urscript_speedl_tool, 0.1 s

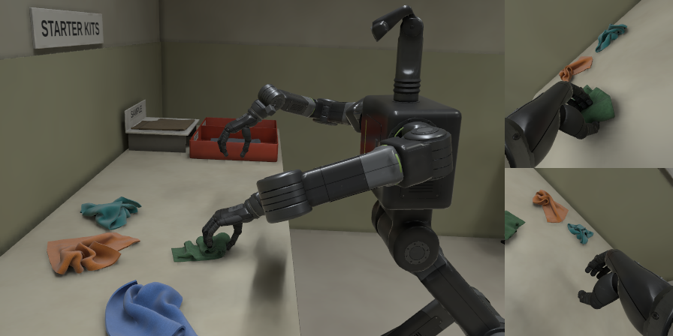R -47 400 1481, -9 100 -1, -99 -9 -15, 40, tips 15 19 124, 21 74 125, 4 74 125, -13 75 122, -28 77 109. L -71 578 1167, -26 97 0, 97 26 -2, 36, tips 15 -21 125, 21 -72 125, 4 -73 125, -12 -72 122, -27 -74 109. Base. Camera 602, 1 29 96, 100 -4 0

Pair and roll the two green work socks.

speedl(in_tool([0.000, 0.000, 0.000, 0.00, 0.00, 0.00]), a=5) # right
rq_move(149) # right
set_thumb([0.000, 0.000, 0.000]) # right
set_index([0.000, 0.000, 0.000]) # right
set_middle([0.000, 0.000, 0.000]) # right
set_ring([0.000, 0.000, 0.000]) # right
set_little([0.000, 0.000, 0.000]) # right
speedl(in_tool([0.000, -0.015, 0.006, 0.11, -0.01, 0.01]), a=5) # left
rq_move(182) # left
set_thumb([0.001, -0.018, 0.000]) # left
set_index([0.000, 0.014, 0.000]) # left
set_middle([0.000, 0.015, 0.000]) # left
set_ring([0.000, 0.019, -0.005]) # left
set_little([-0.005, 0.017, 0.000]) # left
set_base([0.000, 0.000, 0.00])
